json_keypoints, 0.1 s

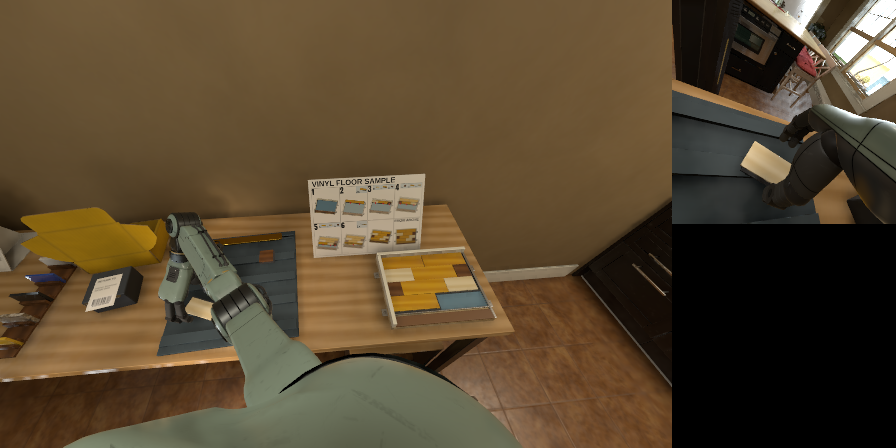R 244 567 926, 0 -1 -100, -100 -9 0, 78, tips 20 7 149, 31 104 150, 8 105 150, -13 48 80. Base. Head 23 49. Camera 102 31 1683, 61 26 -75, 39 -92 0
{"arm": {"points": [243.7, 567.6, 1045.7, 292.6, 571.6, 925.7, 194.8, 562.3, 925.7], "thumb": [19.7, 7.3, 149.0], "index": [31.0, 104.4, 150.2], "middle": [8.5, 105.0, 149.9], "ring": [-13.4, 48.4, 79.6]}, "base": [0.0, 0.0, 0.000], "head": [0.398, 0.848]}

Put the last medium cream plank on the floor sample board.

{"arm": {"points": [244.9, 567.3, 1040.5, 292.4, 573.6, 919.9, 194.7, 560.9, 921.0], "thumb": [19.8, 7.2, 149.0], "index": [30.9, 104.6, 150.2], "middle": [8.5, 105.2, 149.9], "ring": [-13.4, 48.5, 79.2]}}
